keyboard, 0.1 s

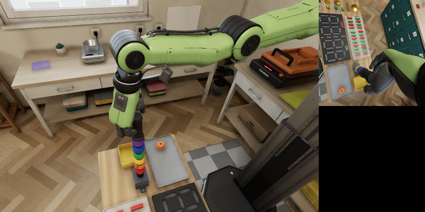R -47 393 343, 19 85 49, -44 52 -73, 49, tips 15 14 124, 23 79 125, 7 78 125, -10 40 66. Base. Camera 815, 3 69 72, 100 -5 0

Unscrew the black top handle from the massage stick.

> r1 k1 e12 x1
